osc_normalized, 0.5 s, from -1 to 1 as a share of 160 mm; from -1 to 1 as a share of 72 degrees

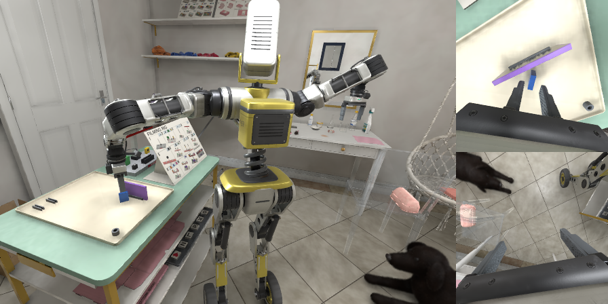R 192 -649 339, 0 0 -100, 0 100 0, 110. L 89 555 78, 0 0 -100, -95 -32 1, 32. Base. Camera -748 322 560, 90 -24 -37, -25 -97 4

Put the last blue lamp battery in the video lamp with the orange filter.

[0.000, 0.000, 0.000, 0.000, 0.000, 0.000, -1.00, 0.001, -0.006, -0.066, 0.001, -0.001, -0.010, 0.43, 0.000, 0.000, 0.000]
